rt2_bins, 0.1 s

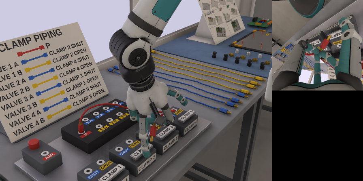R 397 283 121, 0 -41 -91, 100 0 0, 0, tips 0 -6 133, 88 -29 145, 5 7 133, -6 7 134, -88 -29 145. Base. Camera -2 843 558, 57 -69 -45, -77 -64 -1

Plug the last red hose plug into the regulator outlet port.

0 132 131 140 127 128 133 255 128 129 127 128 128 128 128 128 128 129 128 128 128 128 128 128 128 128
